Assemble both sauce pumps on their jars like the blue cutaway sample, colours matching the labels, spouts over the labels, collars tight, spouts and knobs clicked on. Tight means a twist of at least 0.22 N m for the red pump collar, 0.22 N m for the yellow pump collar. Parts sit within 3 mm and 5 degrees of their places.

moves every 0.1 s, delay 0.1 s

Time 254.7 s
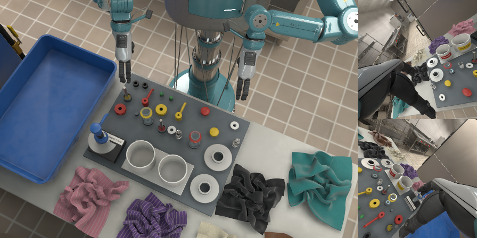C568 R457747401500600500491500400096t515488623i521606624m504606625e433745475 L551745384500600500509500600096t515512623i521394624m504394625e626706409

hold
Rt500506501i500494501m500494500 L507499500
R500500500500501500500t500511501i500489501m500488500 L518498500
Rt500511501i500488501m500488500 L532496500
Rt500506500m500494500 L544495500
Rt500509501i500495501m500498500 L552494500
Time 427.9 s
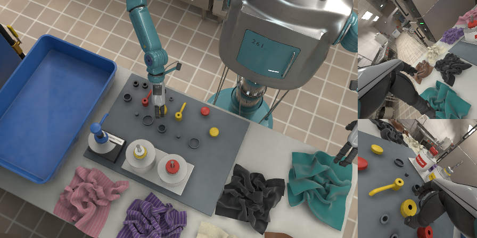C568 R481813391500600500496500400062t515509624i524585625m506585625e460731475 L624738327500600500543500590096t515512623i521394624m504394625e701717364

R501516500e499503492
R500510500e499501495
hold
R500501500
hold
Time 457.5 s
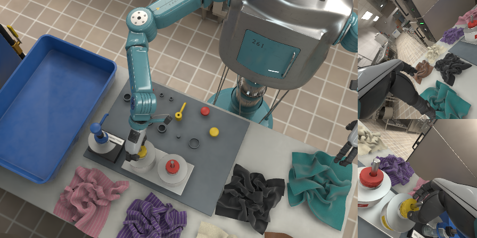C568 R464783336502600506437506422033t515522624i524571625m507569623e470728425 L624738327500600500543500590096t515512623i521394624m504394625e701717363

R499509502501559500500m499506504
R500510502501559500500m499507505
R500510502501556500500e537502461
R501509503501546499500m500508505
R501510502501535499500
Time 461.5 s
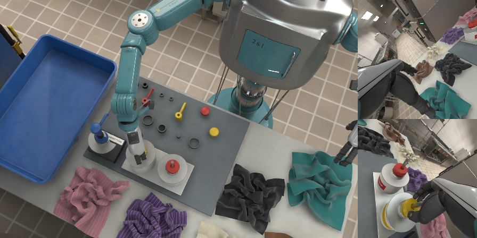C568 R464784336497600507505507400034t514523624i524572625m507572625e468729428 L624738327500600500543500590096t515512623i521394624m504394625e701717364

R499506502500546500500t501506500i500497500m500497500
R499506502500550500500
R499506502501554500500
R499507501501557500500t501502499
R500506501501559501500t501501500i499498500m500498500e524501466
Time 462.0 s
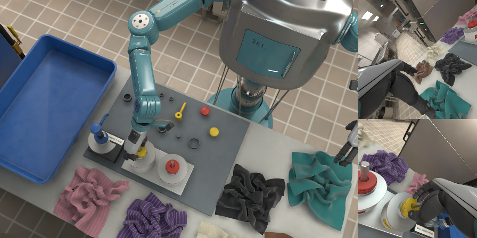C568 R464784336505600507424508435032t514524624i524571626m507572625e472730422 L624739327500600500543500590096t515512623i521394624m504394625e701717364

R500506501501559501500t501500500m500499500e531501461
R501506501500557501500i499499499e536501460
R501505501500547501500t502500500
R502505501501536501500t502499500
R501505500501529501500t502501500
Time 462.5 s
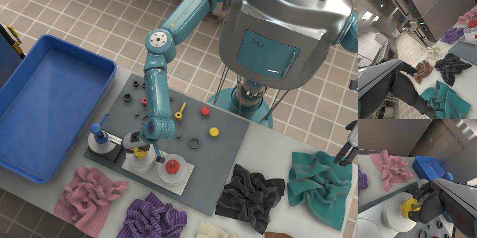C568 R463784337508600501402508519034t514523624i524572625m507572625e488729405 L624738327500600500543500590096t515512623i521394624m504394625e701717363

R501505499500527501500t502504500i500497500m500497500
R501505499500520501500t502505499
hold
R501505499
Rt502504500
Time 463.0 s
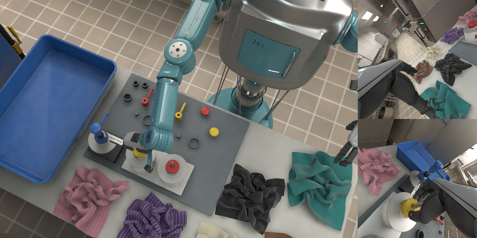C568 R464784337508600499411508545033t514524623i524572625m507573625e500728397 L624738327500600500543500590096t515512623i521394624m504394625e701717364

hold
hold
R501500499500496501500t502503500
R500494499500491501500t502500500i500499500m500499500
R500493499500491500500t501496501i500501500m500501500
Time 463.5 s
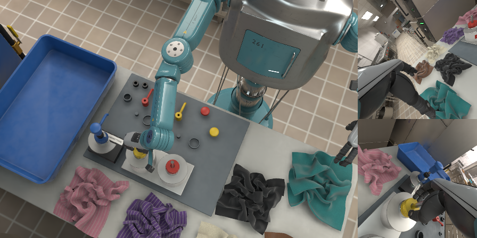C568 R464783337508600500408507539030t515526624i524571625m507572625e496728399 L624739327500600500543500590096t515512623i521394624m504394625e701717364

R500494499t500495501i500502500
hold
Rt500498500
Rt500501500i500499500m500499500
R500500500500488500500m500498500
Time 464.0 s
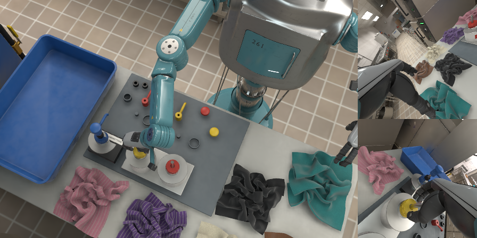C568 R464782336508600500407507536037t515521625i524573625m507573625e494728400 L624738327500600500543500590096t515512623i521394624m504394625e701717364

R500500500500471500500
R499501501500460500500i500499500e460502532
R499500500499456500500
R500500500499455500500
R501500500500454500500
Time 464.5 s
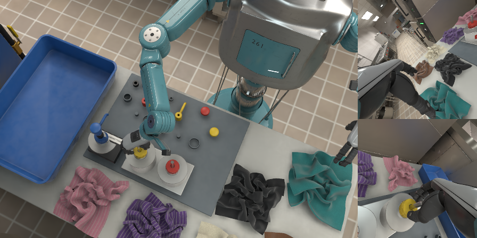C568 R464782337505600505405507470034t515522625i524571625m507571625e477729415 L624738327500600500543500590096t515512623i521394624m504394625e701717364

R501500500500454499500e477498530
R500500499500454499500
R499503499500467499500
R499511500499490500500
R500513500499514500500
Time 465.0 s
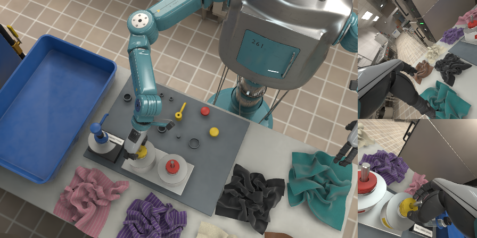C568 R464784337502600507440507421034t515522625i524571625m507571625e470730426 L624738327500600500543500590096t515512623i521394624m504394625e701717364

R500508500500533499500
R500507501501543499500
R500507501501547500500e524502468
R500506501501548500500t502501500e528499467
R500505500501548500500t503501500
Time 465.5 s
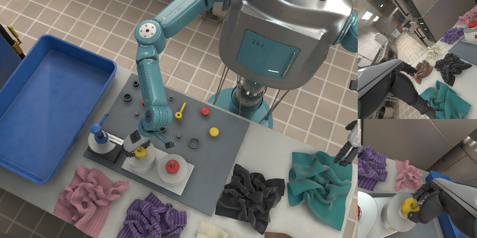C568 R464784337507600504402508479035t513522625i524572625m507571625e479730413 L624738327500600500543500590096t515512623i521394624m504394625e701717364

R500505500501543501500i499499500
R501505500501536501500t504502500m499500500
R500505500500530501500
R500505500500526501500t505502500
R501505500500516501500t505503500i500498500
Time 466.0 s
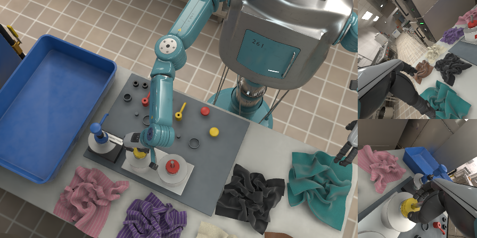C568 R464785337509600499409508540035t513521624i523572625m506571625e497729399 L624738327500600500543500590096t515512623i521394624m504394625e701717364

hold
Rt505503500m501499500
Ri500497500
R500503499501500501500t505501500i500499500m501501500
R499497499501495501500t505500500
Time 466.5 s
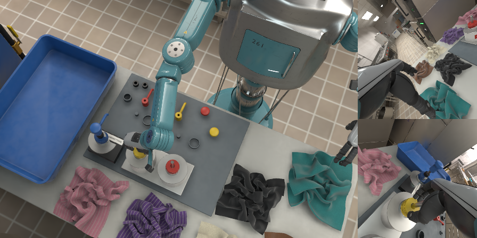C568 R464785337508600499410507544035t515522624i524572626m506572625e499728397 L624738327500600500543500590096t515512623i521394624m504394625e701717364

R499492499500491500500
R499493500500493500500i500499499
Rt498499500i500501500
Rt496499500
hold
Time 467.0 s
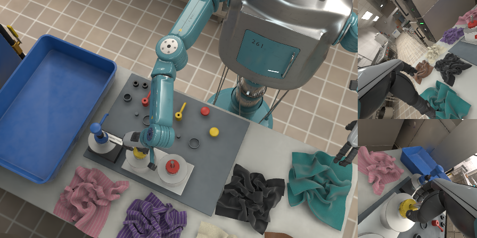C568 R464782336508600500407507535036t517522624i524572626m507573625e494728400 L624738327500600500543500590096t515512623i521394624m504394625e701717364

R500500500t498499500
Rt499500500i500498500m500499500
R500500500500489500500t500502500
R500500499500473500500t500506499i500496499m500497499
R499500500500461500500t500501500i500500499m500499500e460500533
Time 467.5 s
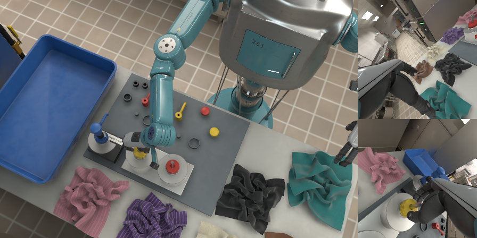C568 R464782336507600502402507518033t515523624i524570625m507571625e488729404 L624739326500600500543500590096t515512623i521394624m504394625e701717364

R499500501500454500500
R501500501500450499500i500501500
R501500499500449499500
R501500499500449499500
R500501500500448499500e481499529
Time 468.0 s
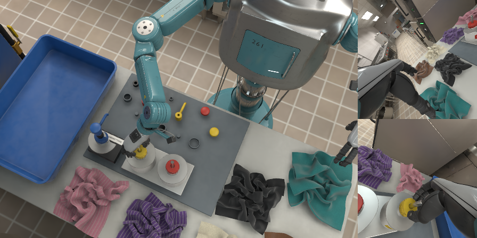C568 R464782337503600507424507436033t515523624i524571625m507571625e472730422 L624738327500600500543500590096t515512623i521394624m504394625e701717364

R500500500500449499500
R500499499499450499500
R500501499499455499500
R499505499499473499500
R499510499
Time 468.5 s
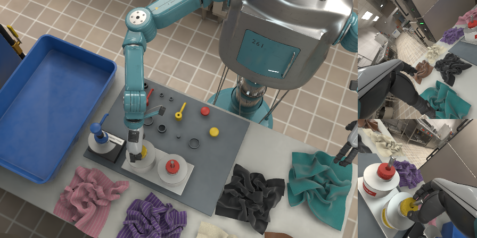C568 R464783336498600507491507401033t515523624i524570625m507570625e468730429 L624738327500600500543500590096t515512623i521394624m504394625e701717364

R500512500500499500500
R500515501501502500500
R500518502501509499500i500501501m500503502
R500519503502518499500m500505503
R499519504504532499500t500501500i501502501m500506505e503501495
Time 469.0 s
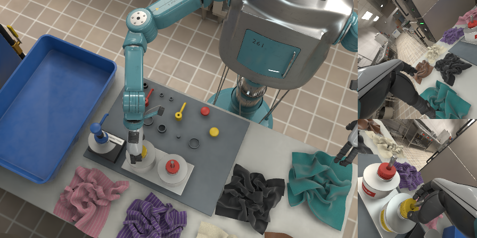C568 R464784335498600504481504402032t514522624i524571626m506566622e468732429 L624738327500600500543500590096t515512623i521394624m504394625e701717364

R499518504504543499500t501501500m500507505e506500488
R499518504503548499500m500508506
R499518504503549498500i500499500m500509507
R499518505503550498500t503501501m500510507
R498519506503550498500t504501500m500511507
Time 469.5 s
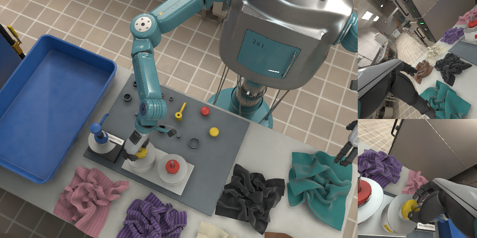C568 R464784335504600503416505446032t514522624i524571626m507567622e474731420 L624739327500600500543500590096t515512623i521394624m504394625e701717364

R498519506503550498500t503502500m499511507
R499519507503546498500t502501500m499512508e532505468
R500520508503530498500t499500500e522504479
Rt499499500m499514508
Rm499514507
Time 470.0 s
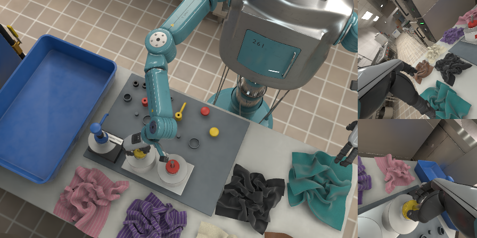C568 R464784335505600501400505502031t516523624i524570626m507568624e485730407 L624739327500600500543500590096t515512623i521394624m504394625e701717364

Rm499515507
R501521506502503497500
R501521506501508497500m498516507
R500521507501514497500
R500521507501521497500m498516507
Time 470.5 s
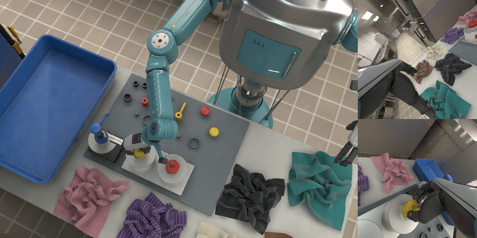C568 R464784335505600501401505510032t516523624i524570626m507569624e487730405 L624739327500600500543500590096t515512623i521394624m504394625e701717364

R500521506501524497500m498516507
R501521506501517497500
Rm498516507
hold
Rm498517506
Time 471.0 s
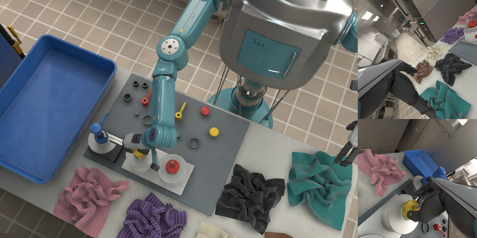C568 R463783335505600499405505531032t516523624i524570626m507569624e494729400 L624738327500600500543500590096t515512623i521394624m504394625e701717364

hold
R502515505501501496500
R501507505501499496500m497517506
R500504504501498497500
R499503502m499504501
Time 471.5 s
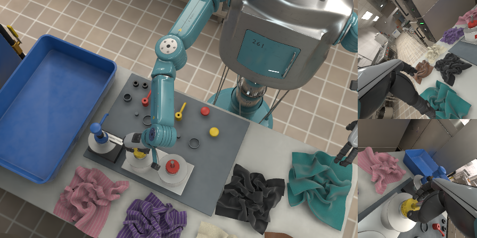C568 R464784336507600501404506529039t516523624i524569625m504584630e492730402 L624739327500600500543500590096t515512623i521394624m504394625e701717364

Rm502489497
Ri499503500m502487496
Rt499499500i499504500m502491496
R500500501500497500500t499498500i499505500m501498498
R500496501500492500500
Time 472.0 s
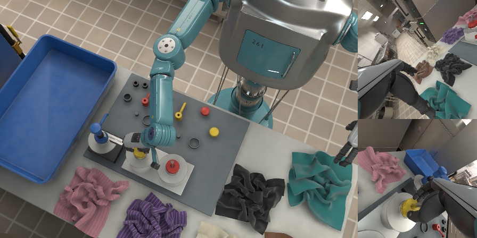C568 R464784336507600501404507527035t515522624i523572625m506573626e491730402 L624738327500600500543500590096t515512623i521394624m504394625e701717364

R500495501500492500500i500504500
Rt500499500i501500500
hold
R500500499i500498500
hold
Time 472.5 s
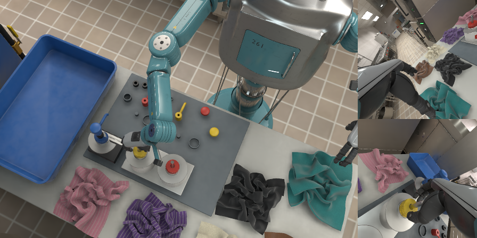C568 R464782337507600502402507520038t515521624i524574625m507573626e488729404 L624738327500600500543500590096t515512623i521394624m504394625e701717364

R500500500499499500500t500501500i500499500m500498500
R500500500499486500500t500502500
R500501499500468500500t501507499i500497500m500496499e472499525
R499501500501457500500t500502500m500499500
R500500501500454499500t500504499m500497499
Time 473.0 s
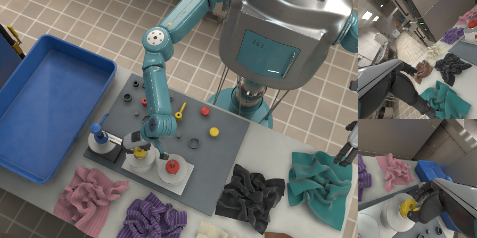C568 R464782336506600504402507482031t515525624i524571625m507570625e479729412 L624738327500600500543500590096t515512623i521394624m504394625e701717364

R500500500500453499500t500498500m500501500
R500500500500453499500
R501500500500453500500
R500500500499454500500e486498522
R500504499499467499500
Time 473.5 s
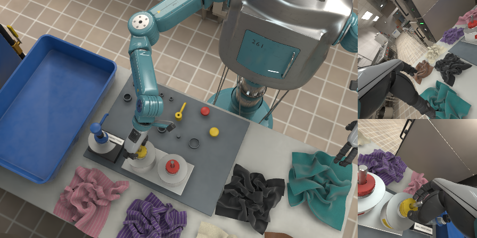C568 R464782337501600508449507414032t515523624i524570625m507571625e469730427 L624738327500600500543500590096t515512623i521394624m504394625e701717364

R499508499500485499500
R500512500
R500514501m500501501
R500516502501506499500
R500518502501514499500m500503503
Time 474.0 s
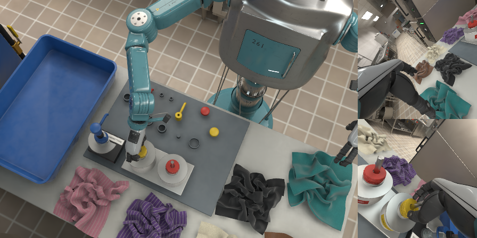C568 R464784336500600506459505409031t515523624i524570625m506568622e469731428 L624738327500600500543500590096t515512623i521394624m504394625e701717364

R501519503502527499500t500501500i500499500m500505503
R500519504503540499500t502505500i500497500m500503503
R499519504503548498500t503508499i500496499m500501503
R499518504503551498500e523505470
R499518504503551498500t505507499m499501503e528504467
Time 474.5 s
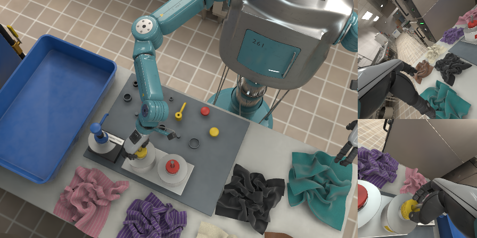C568 R464784335504600503411506455029t510523624i524567625m507568621e475731418 L624739327500600500543500590096t515512623i521394624m504394625e701717364

R500518504502550499500t505506500i499500500m499502504e533505465
R501518504502537499500t505505500
R502518504502518499500
Rt505504500m500503504
Rt505502500i501500500m500504504
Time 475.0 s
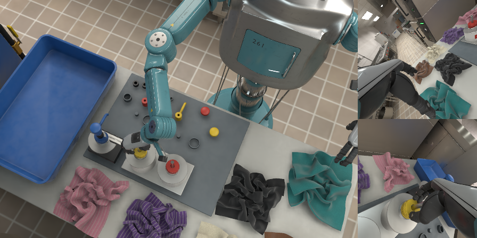C568 R463784336506600502400506503028t510524624i523568625m506566621e484731408 L624738327500600500543500590096t515512623i521394624m504394625e701717364

Ri500501500m500505504
R502515502501500499500t505501500i500501500
R502508502501498499500
R501504502501497499500t505502500i500499500
R501504501t504503500m500504504
Rt501502500
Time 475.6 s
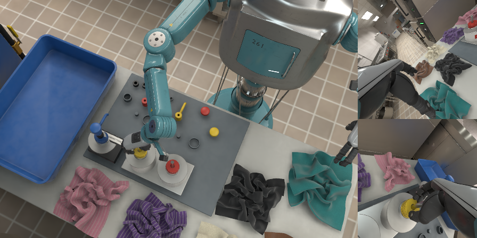C568 R464784336506600503400506499029t514524624i524570625m506567622e483731409 L624739327500600500543500590096t515512623i521394624m504394625e701717364

R500505501t501502500
Ri500498500
R500501501t501501500i500499500m500502501
R500489502t500501500i500501500m500501500
R499475503500500499500t500499500
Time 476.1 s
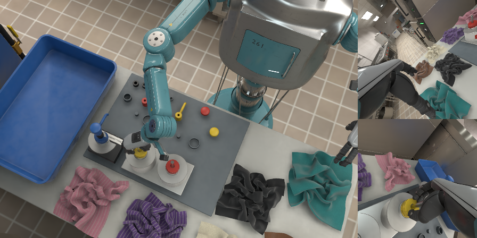C568 R464782337507600503400507499028t515526624i524569625m506568623e483730409 L624739327500600500543500590096t515512623i521394624m504394625e701717364

R500460505499498500500t500495500i500504500m500503500
R500460512500496500500i500504500m500504501
R499474522500492500500t500495500m500504502
R499494532500487500500m500503502e469498539
R499512541499483500500
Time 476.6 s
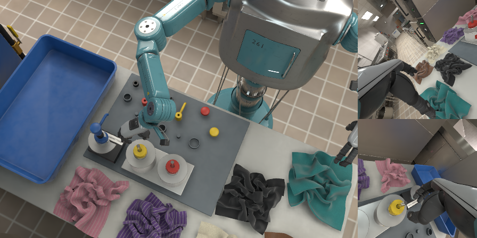C568 R464768345506600503401506487038t515520624i524574625m506573625e473724419 L624738327500600500543500590096t515512623i521394624m504394625e701717364

R499523547499481500500t500499501
R499527549500480500500m500501500
R499527549500480500500
R500527548499480500500
R500527548499480500500
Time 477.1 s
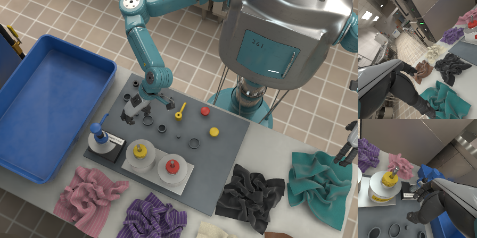C568 R463780370503600502412504453040t515519625i524574625m506574625e460729451 L624738327500600500543500590096t515512623i521394624m504394625e701717364

R500527549500480500500
R499527549500480500500
R499526548499480500500
R499526548499480499500
R500526548499480500500
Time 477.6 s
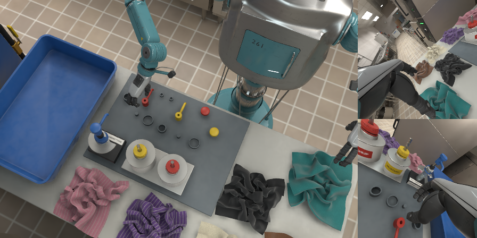C568 R463794395502600502435503424040t515519625i524574625m506574625e461725482 L624738327500600500543500590096t515512623i521394624m504394625e701717364

R500527548499480500500
R500528547499480500500
R499526542499482500500
R499522532499487500500
R499516520500492499500
